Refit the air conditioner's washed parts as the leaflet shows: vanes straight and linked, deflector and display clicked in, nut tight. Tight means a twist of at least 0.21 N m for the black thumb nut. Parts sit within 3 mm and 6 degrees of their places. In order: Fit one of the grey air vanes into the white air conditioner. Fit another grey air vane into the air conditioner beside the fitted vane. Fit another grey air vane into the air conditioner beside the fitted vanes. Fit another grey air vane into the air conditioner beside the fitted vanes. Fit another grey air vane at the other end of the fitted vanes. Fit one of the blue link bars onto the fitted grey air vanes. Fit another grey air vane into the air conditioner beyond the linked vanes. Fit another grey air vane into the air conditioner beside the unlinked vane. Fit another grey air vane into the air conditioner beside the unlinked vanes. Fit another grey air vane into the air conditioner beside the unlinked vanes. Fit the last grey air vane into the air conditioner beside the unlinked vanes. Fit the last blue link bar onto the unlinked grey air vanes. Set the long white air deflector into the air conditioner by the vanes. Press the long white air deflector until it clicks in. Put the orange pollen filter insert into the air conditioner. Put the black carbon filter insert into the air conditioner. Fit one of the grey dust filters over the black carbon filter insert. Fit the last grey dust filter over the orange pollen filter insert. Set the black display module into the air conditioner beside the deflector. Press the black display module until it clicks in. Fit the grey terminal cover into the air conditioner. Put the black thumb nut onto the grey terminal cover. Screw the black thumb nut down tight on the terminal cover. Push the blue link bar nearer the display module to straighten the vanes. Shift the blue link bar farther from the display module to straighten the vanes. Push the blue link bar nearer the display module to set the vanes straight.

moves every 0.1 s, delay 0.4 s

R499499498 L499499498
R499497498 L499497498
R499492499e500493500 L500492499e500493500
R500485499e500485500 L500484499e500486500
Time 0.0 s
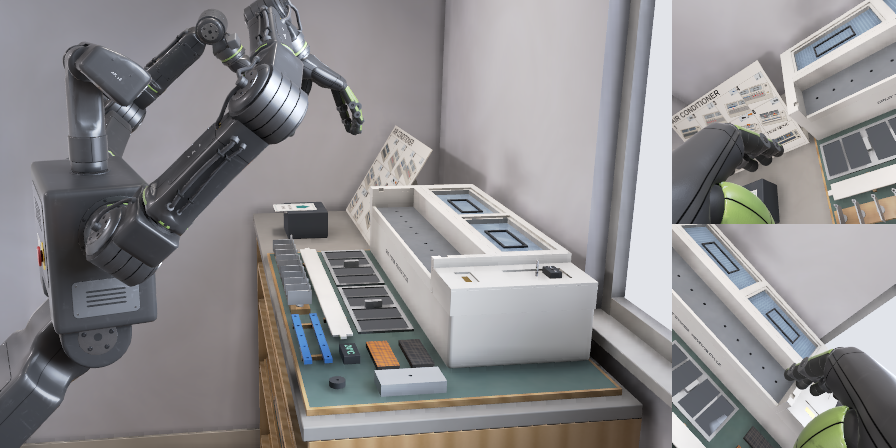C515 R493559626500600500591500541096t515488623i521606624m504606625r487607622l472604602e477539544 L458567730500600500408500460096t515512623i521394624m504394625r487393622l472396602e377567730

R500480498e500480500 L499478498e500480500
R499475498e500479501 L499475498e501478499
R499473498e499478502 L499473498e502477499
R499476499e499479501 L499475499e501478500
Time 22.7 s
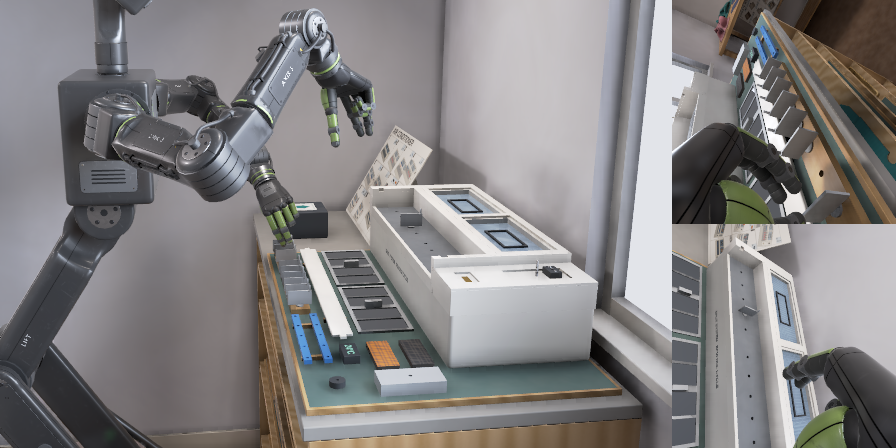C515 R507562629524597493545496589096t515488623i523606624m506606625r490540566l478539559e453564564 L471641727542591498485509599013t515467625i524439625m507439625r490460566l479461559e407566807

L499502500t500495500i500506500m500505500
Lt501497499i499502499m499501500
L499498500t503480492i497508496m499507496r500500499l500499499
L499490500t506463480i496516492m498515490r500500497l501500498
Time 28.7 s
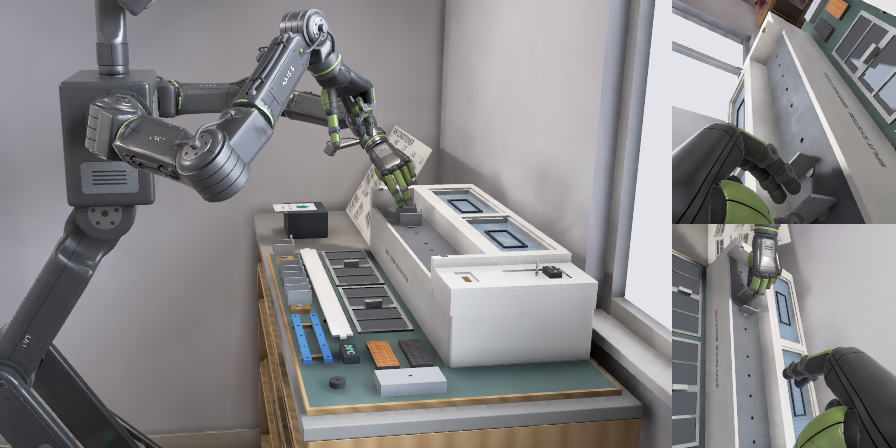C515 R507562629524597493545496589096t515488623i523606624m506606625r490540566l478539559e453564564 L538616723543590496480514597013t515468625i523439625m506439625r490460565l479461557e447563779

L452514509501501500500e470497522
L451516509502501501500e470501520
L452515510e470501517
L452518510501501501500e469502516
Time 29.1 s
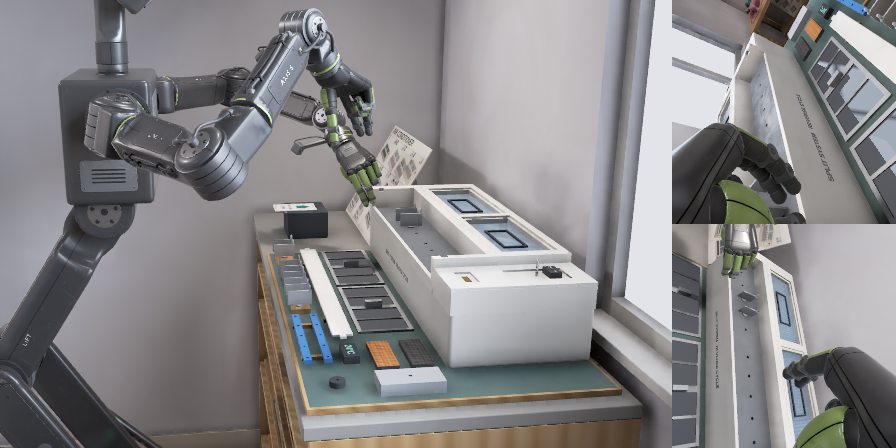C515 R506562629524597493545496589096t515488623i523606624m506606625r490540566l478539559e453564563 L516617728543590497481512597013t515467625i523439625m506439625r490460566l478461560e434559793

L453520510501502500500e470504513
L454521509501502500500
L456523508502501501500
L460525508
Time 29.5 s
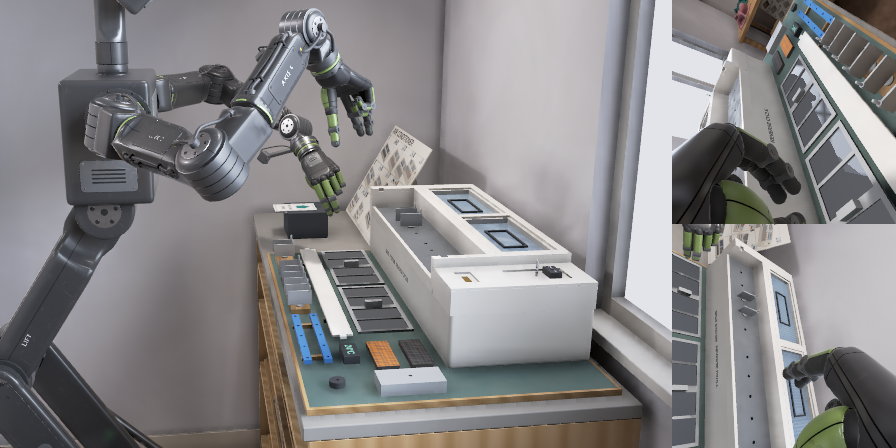C515 R507562629524597493545496589096t515488623i523606624m506606625r490540566l478539559e453564564 L495625732543590498482510598013t515467625i523439625m506439625r490460566l478461560e419558802

L470523506
L481518503
L491510501
hold
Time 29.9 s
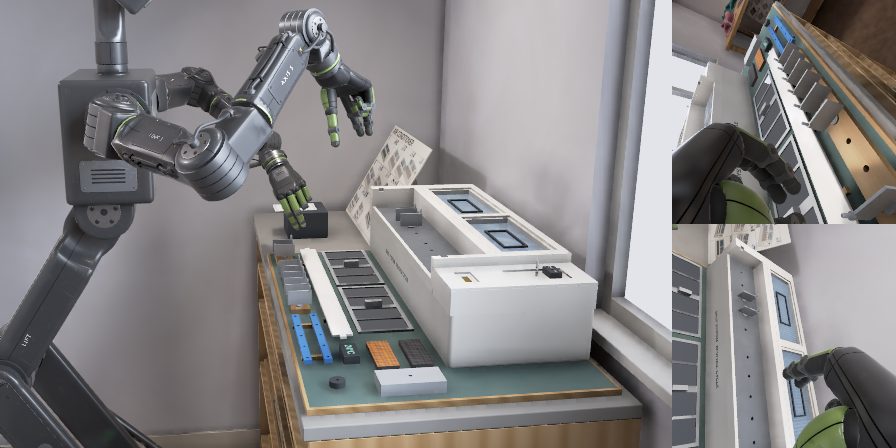C515 R507562629524597493545496589096t515488623i523606624m506606625r490540566l478539559e453564564 L476634736542591499484508598013t515467625i523439625m506439625r490460566l478461560e405560808

hold
hold
hold
hold
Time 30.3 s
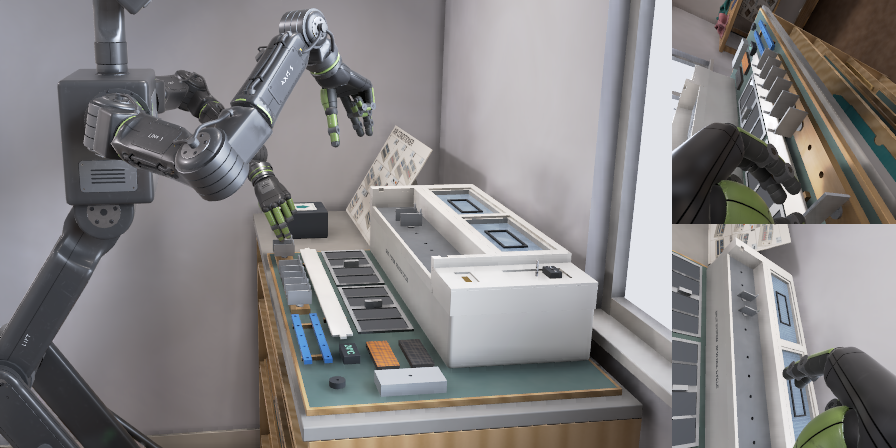C515 R507562629524597493545496589096t515488623i523606624m506606625r490540566l478539559e453564564 L469641738542591499484508598013t515467625i523439625m506439625r490460566l478461560e400563809

hold
hold
L500499499
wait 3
L498507501500501500500
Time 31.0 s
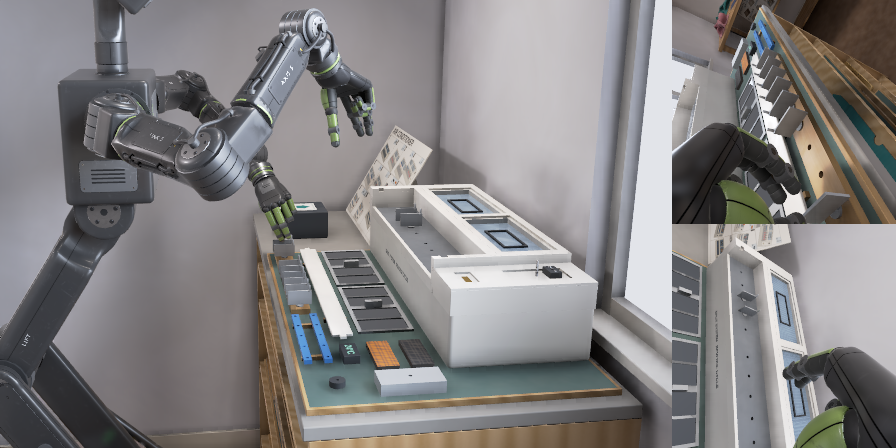C515 R507562629524597493545496589096t515488623i523606624m506606625r490540566l478539559e453564564 L469641738542591499484508598013t515467625i523439625m506439625r490460566l478461560e400563809

L498514502t500494500i500504500m500505500
L499516501
L499515501t500494500i500505500m500506500
L499509500t500494500i500505500m500506500
Lt500495500i500505500m500506500
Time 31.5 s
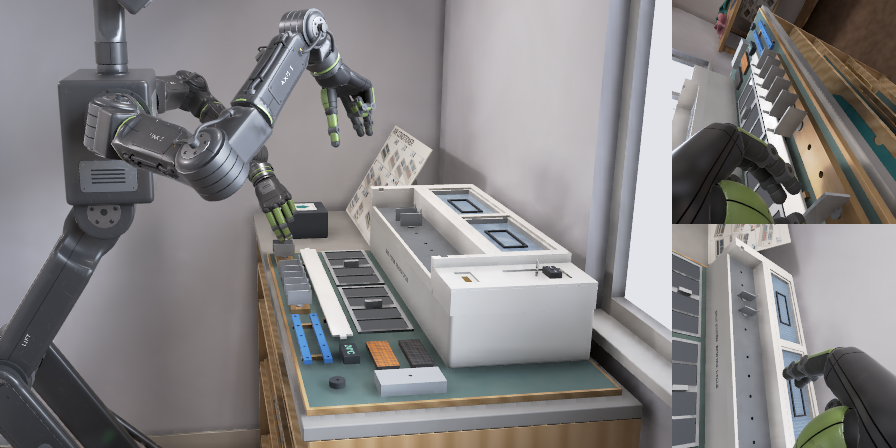C515 R507562629524597493545496589096t515488623i523606624m506606625r490540566l478539559e453564564 L469641737542591499484508598013t515467625i523439625m506439625r490460566l478461560e400563809

Lt500497499i500503500m500501499
L499498500t502480492i498508497m499508495r500500498l501500499
L499490500t505464480i496516491m498516489r500500497l501500497
L501479500t508454470i495522487m498523485
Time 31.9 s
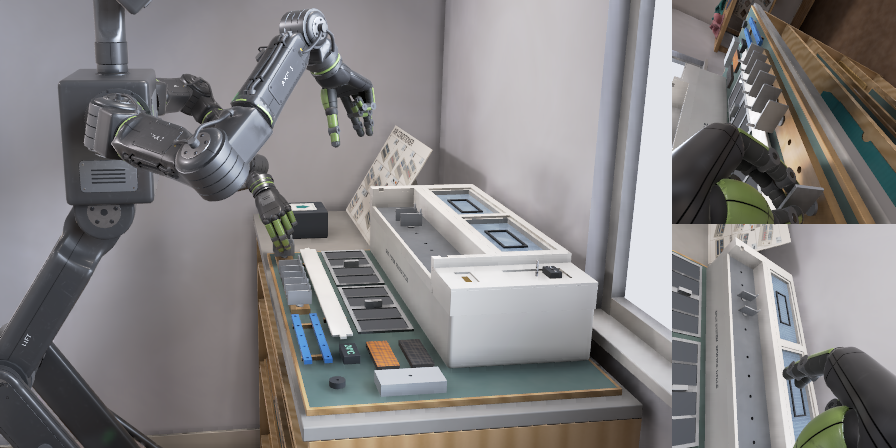C515 R507562629524597493545496589096t515488623i523606624m506606625r490540566l478539559e453564564 L469649738542591499485508599001t515461625i524445626m506445626r490460566l478461560e403565808

L508469499t508456471r500500497l501500497
L516463498r500500497
L527464498499499500500l501499498
L537468498t507457472r500500497l500500498
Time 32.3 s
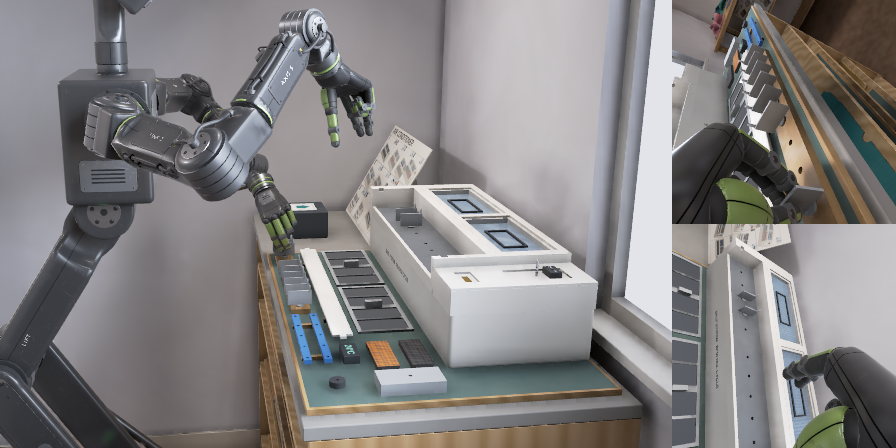C515 R507562629524597493545496589096t515488623i523606624m506606625r490540566l478539559e453564564 L469647738542591499485508599000t515458624i523446625m507446625r490460565l479461558e402565809

L542473498499499499500e528492492
L544476498498499499500r500499497l500500498e529493490
L545478498e530496488
L545481498499499499500e531499486
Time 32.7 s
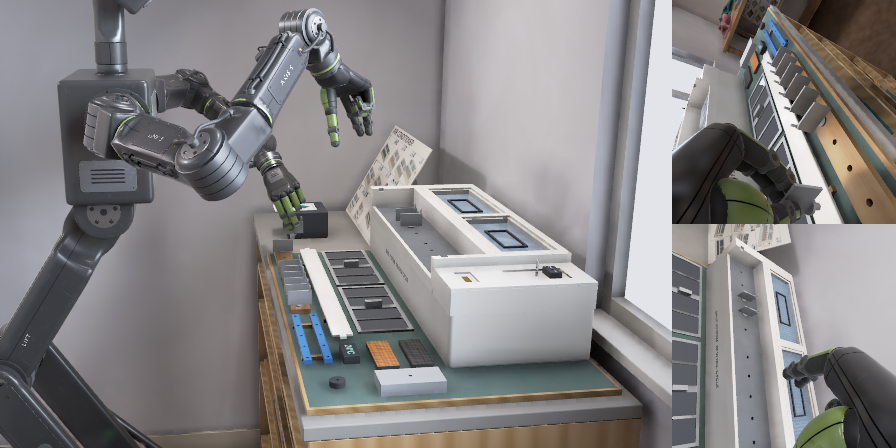C515 R506562629524597493545496589096t515488623i523606624m506606625r490540566l478539559e453564564 L476633738542591499484509598000t515457624i523446625m506446625r490460561l479461555e402561809

L546483498499499499500m498523485r500499498l500499499e533500483
L548485498499499499500
L548488498499499500500
L548491498499499500500r499499499l500499499
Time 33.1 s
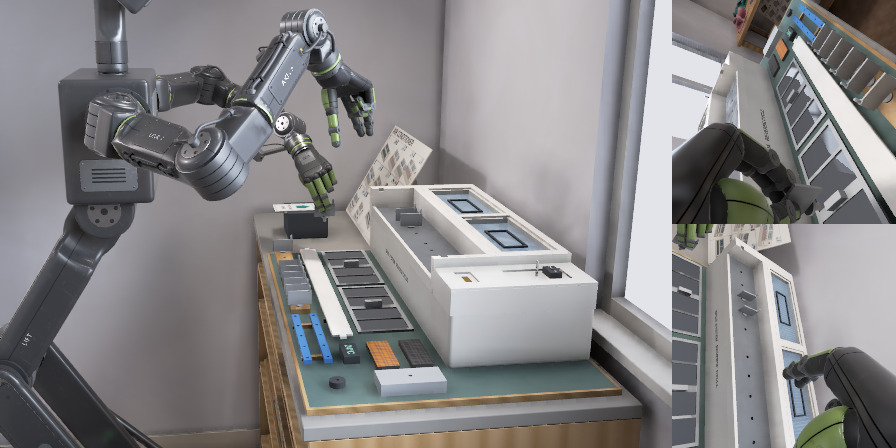C515 R507562629524597492545496589096t515488623i523606624m506606625r490540566l478539559e453564564 L496622737542591497483511598000t515457624i523446625m506446625r490459558l479460553e415559804

L548493498498499499500e535508471
L544498498e532508469
L533503499500498499500
L521508500500498499500
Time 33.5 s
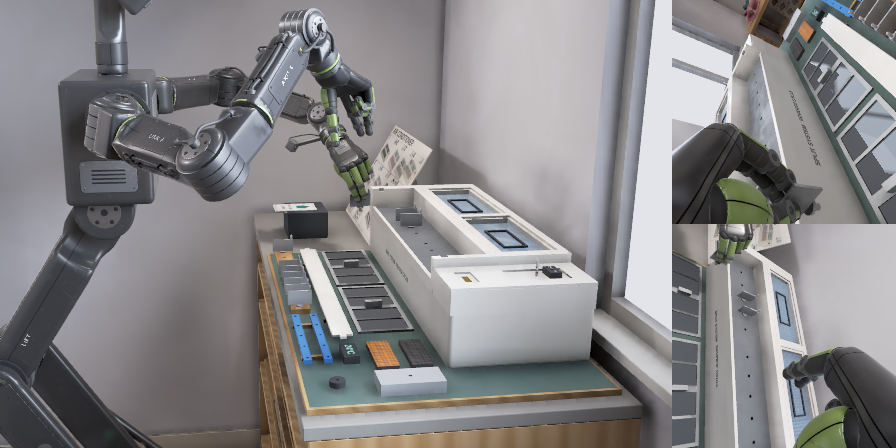C515 R507562629524597493545496589096t515488623i523606624m506606625r490540566l478539559e453564564 L517616736542591496482512598000t514457624i523446625m506446625r490458557l478459552e429560796

L509506501
hold
L499498501
hold
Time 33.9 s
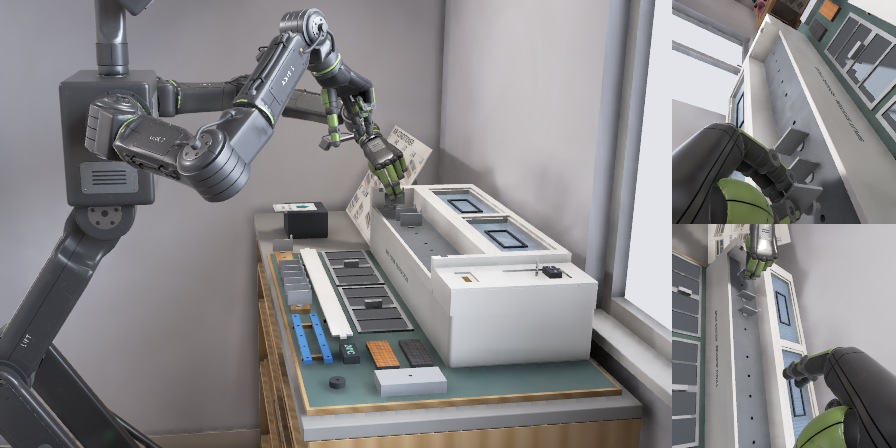C515 R507562629524597493545496589096t515488623i523606624m506606625r490540566l478539559e453564564 L536616735542590495481514597000t514457624i523446625m506446625r490458556l478459551e443563784

hold
L499498501501502500500
L499497501502504500500
L500497500502506500500
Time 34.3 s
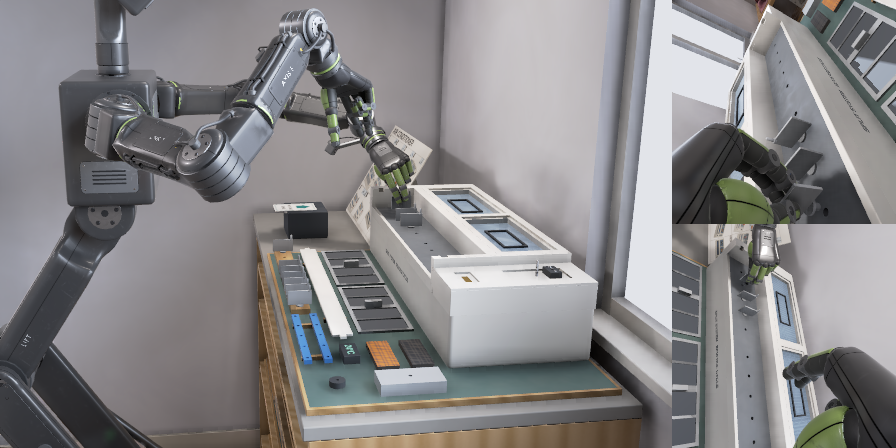C515 R507562629524597493545496589096t515488623i523606624m506606625r490540566l478539559e453564564 L539618735543590495480514597000t514457624i523446625m506446625r490458556l478459551e444565782

L500498500503507501500
L499500501503507501500
L499500501503505501500
hold
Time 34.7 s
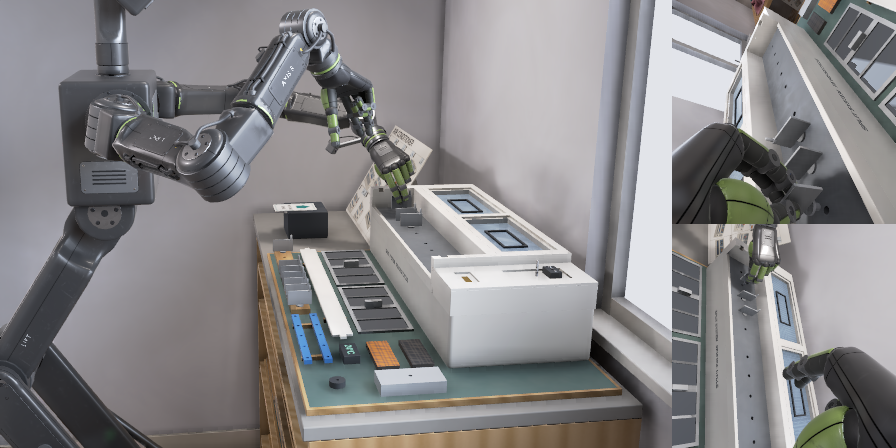C515 R507562629524597493545496589096t515488623i523606624m506606625r490540566l478539559e453564564 L539617735543590496483513598000t514457624i523446625m506446625r490458556l478459551e445565781

hold
hold
hold
hold
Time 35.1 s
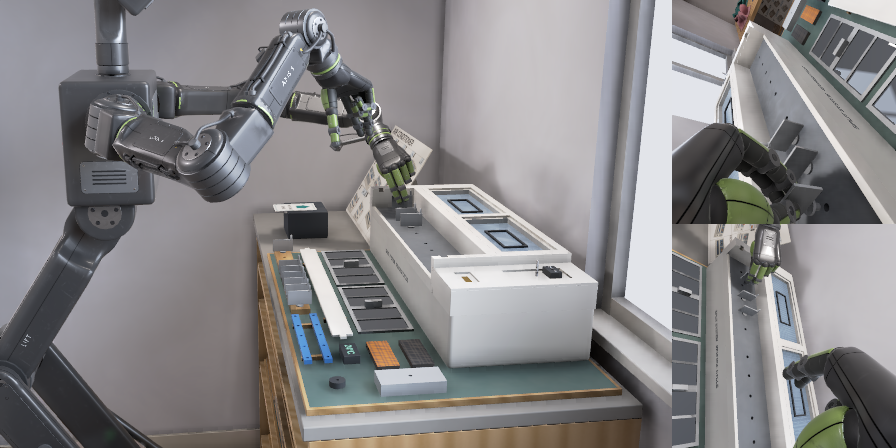C515 R507562629524597493545496589096t515488623i523606624m506606625r490540566l478539559e453564564 L539617736541591495491509599000t514457624i523446625m506446625r490458556l478459551e448565778

L498499501
hold
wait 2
L498502501
L498506501499501500500
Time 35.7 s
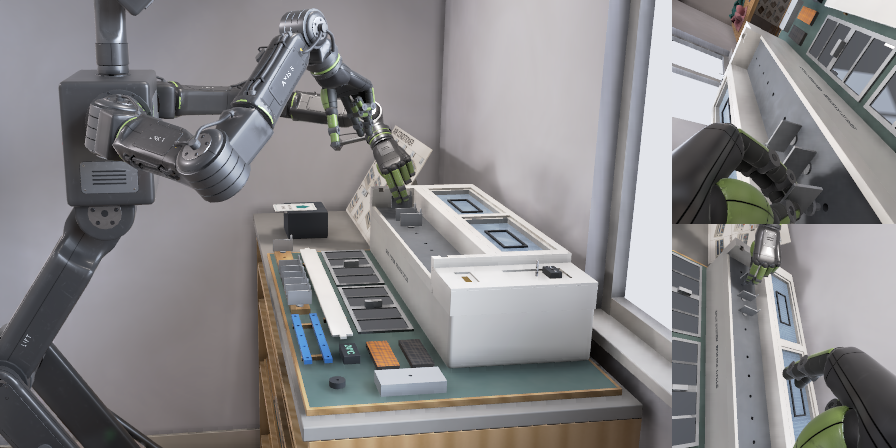C515 R507562629524597493545496589096t515488623i523606624m506606625r490540566l478539559e453564564 L539618736541591496492508599000t514457624i523446625m506446625r490458556l478459551e448565777

L499508501
L499506500
L499503500
hold
L498499500
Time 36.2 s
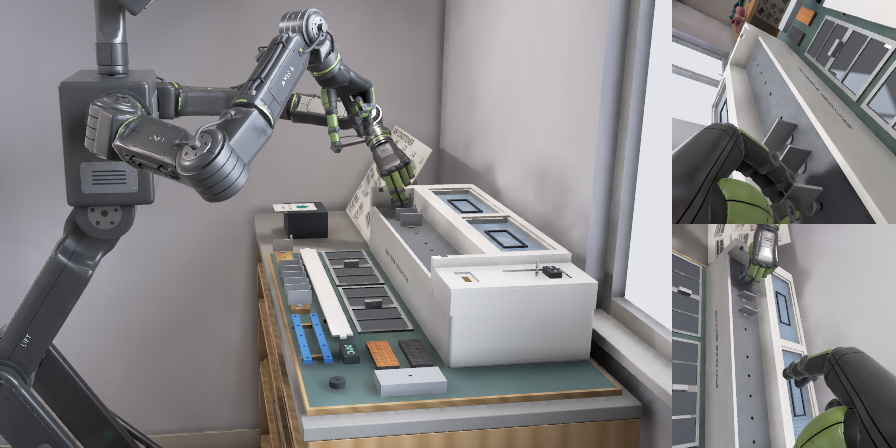C515 R507562629524597493545496589096t515488623i523606624m506606625r490540566l478539559e453564564 L539619736541591495493509599000t514457624i523446625m506446625r490458556l478459551e448566777

hold
Lt505467482i497517492m499518489
L498500501t501488496i499506498m500507497
L498502500t500501500i500499500m500499500
Lt500503500i500497500m500497500
